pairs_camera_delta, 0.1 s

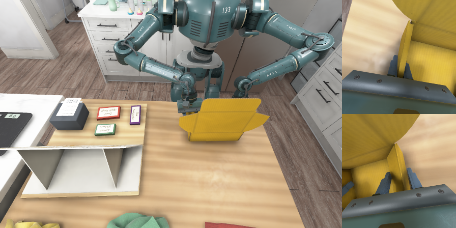R 96 49 756, 12 91 40, -99 10 8, 44. L 310 61 785, -1 91 40, -100 1 -3, 9. Base. Camera 660, 2 -64 -77

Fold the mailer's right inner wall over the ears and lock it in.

R: position x=-2 y=+11 z=+11 rotation rx=-0.5 ry=-4.8 rz=+3.9 grip=-1 | L: position x=+0 y=+7 z=+9 rotation rx=-1.1 ry=+0.3 rz=+0.2 grip=-1 | base forward=+0 left=+0 turn_left=+0.0
